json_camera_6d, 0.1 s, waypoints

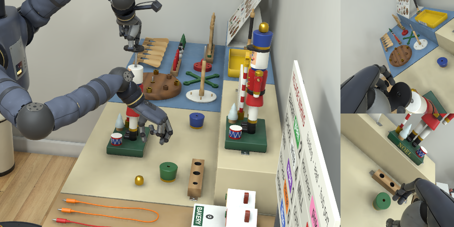R -51 77 1738, -5 90 42, 100 6 1, 37, tips 16 21 125, 24 73 126, 7 73 125, -10 40 66, -21 39 60. L -115 -210 1847, -1 90 44, -13 43 -89, 30, tips 16 -16 108, 16 -77 108, 6 -45 63, -10 -43 56, -22 -42 51. Base. Camera 953, 5 -90 -42
{"right": {"position": [-0.051, 0.077, 1.738], "rotation": [0.018, -0.424, 0.906, 0.998, 0.057, 0.006], "gripper": 0.037, "thumb": [0.016, 0.021, 0.125], "index": [0.024, 0.073, 0.126], "middle": [0.007, 0.073, 0.125], "ring": [-0.010, 0.040, 0.066], "little": [-0.021, 0.039, 0.060]}, "left": {"position": [-0.115, -0.210, 1.847], "rotation": [0.991, 0.065, -0.115, -0.132, 0.434, -0.891], "gripper": 0.030, "thumb": [0.016, -0.016, 0.108], "index": [0.016, -0.077, 0.108], "middle": [0.006, -0.045, 0.063], "ring": [-0.010, -0.043, 0.056], "little": [-0.022, -0.042, 0.051]}, "base": [0.000, 0.000, 0.000]}

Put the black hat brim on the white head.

{"right": {"position": [-0.051, 0.077, 1.738], "rotation": [0.011, -0.418, 0.908, 0.999, 0.052, 0.011], "gripper": 0.038, "thumb": [0.016, 0.021, 0.125], "index": [0.024, 0.073, 0.126], "middle": [0.007, 0.073, 0.125], "ring": [-0.010, 0.040, 0.066], "little": [-0.021, 0.039, 0.060]}, "left": {"position": [-0.117, -0.186, 1.858], "rotation": [0.991, 0.064, -0.117, -0.133, 0.430, -0.893], "gripper": 0.016, "thumb": [0.017, -0.023, 0.107], "index": [0.017, -0.071, 0.106], "middle": [0.006, -0.045, 0.064], "ring": [-0.011, -0.044, 0.056], "little": [-0.022, -0.042, 0.051]}, "base": [0.000, 0.000, -0.001]}
